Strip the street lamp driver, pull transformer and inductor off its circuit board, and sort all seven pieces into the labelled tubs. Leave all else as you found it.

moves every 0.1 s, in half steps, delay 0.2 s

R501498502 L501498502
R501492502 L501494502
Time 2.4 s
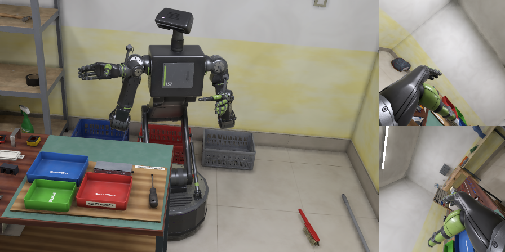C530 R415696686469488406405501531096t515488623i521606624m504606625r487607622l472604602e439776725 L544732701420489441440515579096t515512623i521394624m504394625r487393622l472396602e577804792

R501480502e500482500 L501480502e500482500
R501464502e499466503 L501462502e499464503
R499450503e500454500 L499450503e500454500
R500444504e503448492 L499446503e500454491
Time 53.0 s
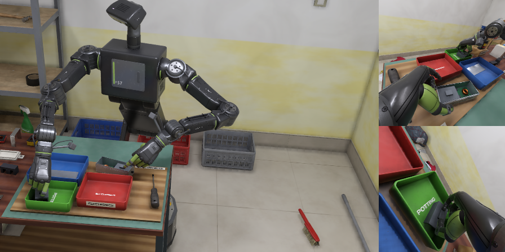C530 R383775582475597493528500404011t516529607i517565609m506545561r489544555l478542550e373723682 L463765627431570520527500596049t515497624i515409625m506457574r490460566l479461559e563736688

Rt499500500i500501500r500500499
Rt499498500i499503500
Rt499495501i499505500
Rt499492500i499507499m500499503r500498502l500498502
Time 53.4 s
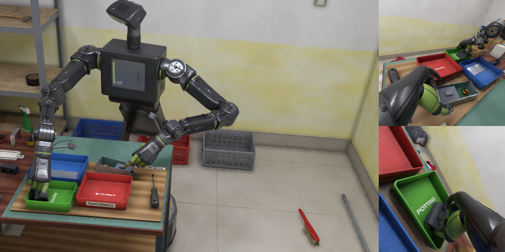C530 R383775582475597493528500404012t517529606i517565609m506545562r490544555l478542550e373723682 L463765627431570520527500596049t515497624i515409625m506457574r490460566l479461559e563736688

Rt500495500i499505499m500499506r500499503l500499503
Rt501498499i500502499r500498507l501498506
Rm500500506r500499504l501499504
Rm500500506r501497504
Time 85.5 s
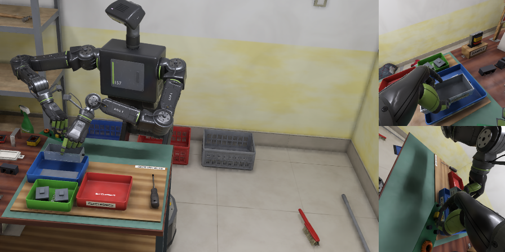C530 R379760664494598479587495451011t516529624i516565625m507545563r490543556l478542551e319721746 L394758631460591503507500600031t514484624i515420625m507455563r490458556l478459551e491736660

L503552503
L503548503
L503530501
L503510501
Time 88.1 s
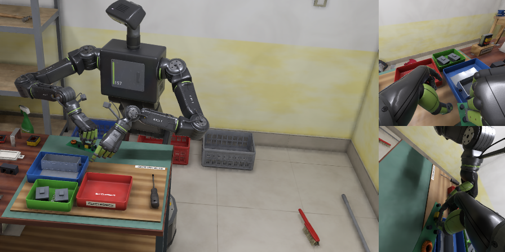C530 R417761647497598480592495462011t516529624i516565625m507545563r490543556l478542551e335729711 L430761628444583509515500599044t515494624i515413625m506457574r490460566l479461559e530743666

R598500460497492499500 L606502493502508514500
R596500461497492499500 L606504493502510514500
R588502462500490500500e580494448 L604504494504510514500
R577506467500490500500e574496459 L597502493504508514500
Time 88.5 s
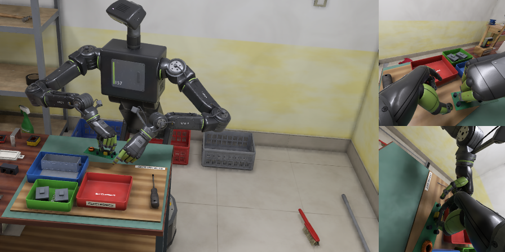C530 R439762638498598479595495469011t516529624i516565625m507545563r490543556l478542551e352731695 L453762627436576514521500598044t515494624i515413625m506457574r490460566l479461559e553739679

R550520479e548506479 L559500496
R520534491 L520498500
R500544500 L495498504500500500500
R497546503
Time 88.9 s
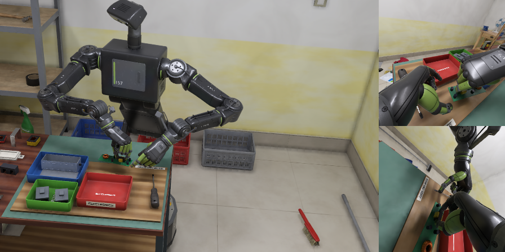C530 R453766631499598479596496474011t516529624i516565625m507545563r490543556l478542551e367731687 L470763625432571518526500597044t515494624i515413625m506457574r490460566l479461559e567732690

R497546503
R500544504
R499526503
hold
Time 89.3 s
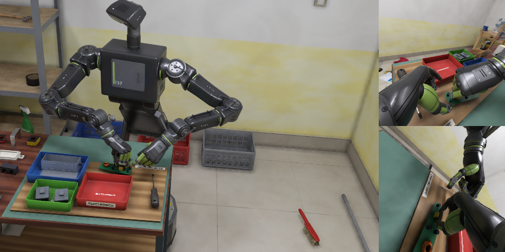C530 R453777631499598479596495474011t516529624i516565625m507545563r490543556l478542551e368737689 L469763626431571518526500597044t515494624i515413625m506457574r490460566l479461559e567732690

hold
R499498503
hold
L497498503
L495498504
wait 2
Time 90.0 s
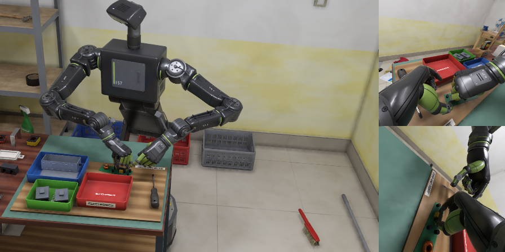C530 R453778631499598479596495474011t516529624i516565625m507545563r490543556l478542551e368737689 L469763626431571518526500597044t515494624i515413625m506457574r490460566l479461559e567732690

hold
L497504503t500488500i500512500
L497510503
L495514504t500489500i500512500
L495514504t500491500i500512500
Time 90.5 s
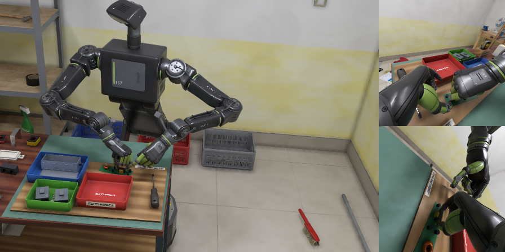C530 R453778631499598479596495474011t516529624i516565625m507545563r490543556l478542551e368737689 L469764626432571518526500597035t515488624i515419625m506457574r490460566l479461559e566732690

L495514504t500492500i500505500
L497514503t500492500i500506500m500499501
L498514505t500498499i500506499m500499500
L496514506t501490497i502515496m500500498r500500498l500500498
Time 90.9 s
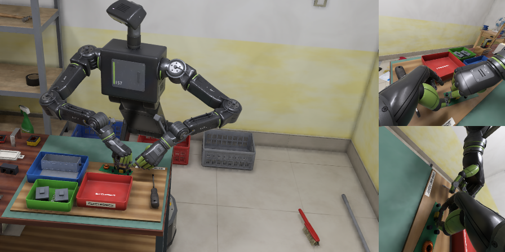C530 R453778631499598479596495474011t516529624i516565625m507545563r490543556l478542551e368738689 L468767626431571518526500597018t515477624i515430626m506457573r490460566l479461559e566734690

L495514504500502500500t500496499i500505499m501500500r499500500l501500500
L497514503t501487497i501511497m500500499r500500498l500500499
L497514503t500501501i499498501m500500502r500500501l500500501
L495514504t500505502i499493502l500500501
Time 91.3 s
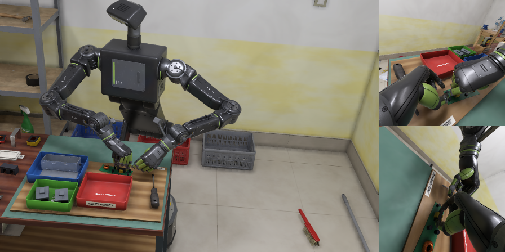C530 R453778631499598479596495474011t516529624i516565625m507545563r490543556l478542551e368738689 L468771627432571519526500596006t515469623i516440624m506457573r490460565l479461559e566735691

hold
hold
hold
L480506509500498500500
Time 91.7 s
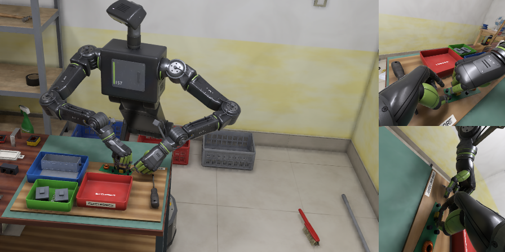C530 R453778631499598479596495474011t516529624i516565625m507545563r490543556l478542551e368738689 L468773627432571519526500596012t515472624i515435625m506457574r490460566l479461559e565736691

Rt505534485 L463514516
L460518517499498498500
L468520512499498498500
L479520507
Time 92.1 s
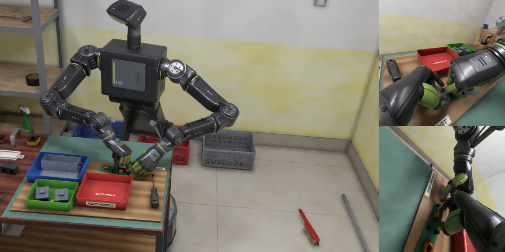C530 R453778631499598479596495474011t516529624i516565625m507545563r490543556l478542551e368738689 L463776629431571518526500597013t515473625i515434625m506457574r490460566l479461559e563738690

L487520506
hold
L497502503
hold
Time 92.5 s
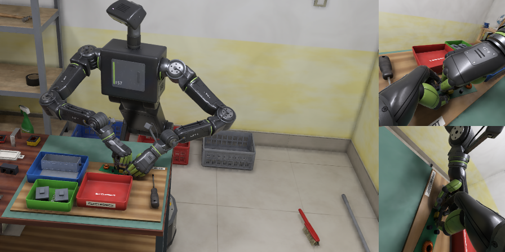C530 R453778631499598479596495474011t516529624i516565625m507545563r490543556l478542551e368737689 L459780630432571518525500597013t515473625i515434625m506457574r490460566l479461559e560743689

R499498503499500498500
hold
L499498503
L499506503
L499514503
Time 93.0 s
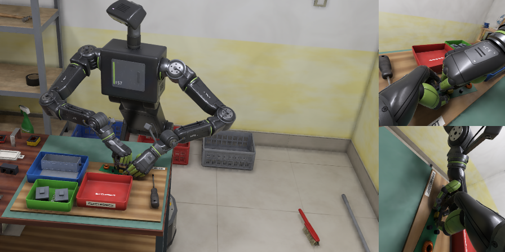C530 R453778631500598479596495474011t516529624i516565625m507545563r490543556l478542551e368738689 L459780630432571517525500597013t515473625i515434625m506457574r490460566l479461559e560743689

L499512503
Li499498500
R498492501
R498486501 Lt499499499
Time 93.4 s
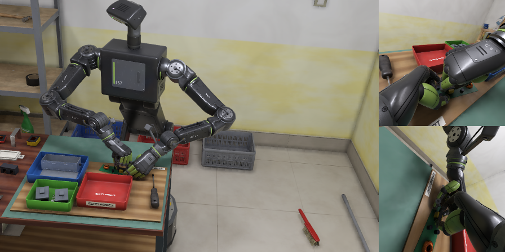C530 R453778631500598479596495474011t516529624i516565625m507545563r490543556l478542551e368738689 L459781629431571517525501597013t516474625i516435625m506457574r490460566l479461559e560744689

R498482501 Li498497501
R499476503 Lt498498499
R499466503 Lt499497500i499498501
R501460502 Lt499491499i500504499m500500498r500500499l500500499
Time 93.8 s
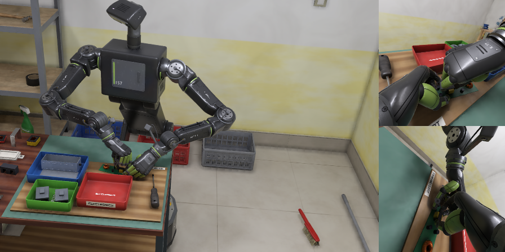C530 R453777631499598479596495474011t516529624i516566625m507545563r490543556l478542551e368737689 L459781629431570517525501597014t516475624i516435625m506457574r490460566l479461559e560744689

R497484503 Lt500499500i499498500m500499500r499500500l500500501
R498496501 Lm500500501l500500501
Li498498500m500500501r500500501l500500501
Lt499499500
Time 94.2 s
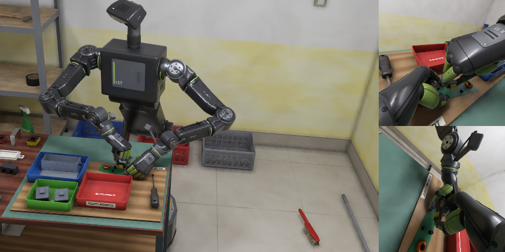C530 R453772631500598479596494474011t516530624i516566625m507545563r490543556l478542551e367735688 L459781629431570517525501597013t515473624i516434625m506456574r490460566l479461560e560744689

L500510504
Li498497501
hold
R496498502
hold
Lt499498500i497496501
hold
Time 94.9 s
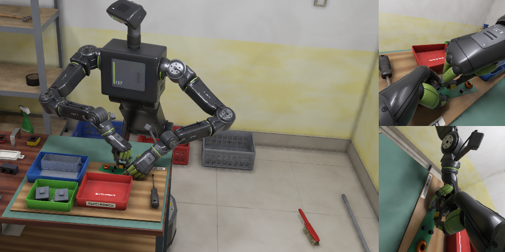C530 R453772631500598479596494474011t516530624i516566625m507545563r490543556l478542551e367735688 L459781629431570517525501597013t515474625i516434625m506456574r490460566l478461560e560744689

hold
R497460493 L502500504t500509500i497485500
R496428480500504500500 L502490504t500511499i497483499
R491438449500514500500 L501476502t501509499i498482499
R487476420500524500500e532470479 L501466502i500495499
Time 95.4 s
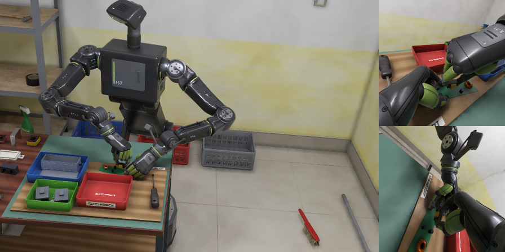C530 R453769631500598479596494474011t516530624i516566625m507545563r490543556l478542551e367734687 L459781630431571517525501597015t514474625i515433626m506457574r490460566l478461560e560743689

R484494402498528501500 L509456505498496496500i502504500
R482502399498528501500 L521448508499490492500t500500501i502507501
R485510410498526501500 L539432514498482486500e531456511
R488522431498520501500 L552424519497478482500
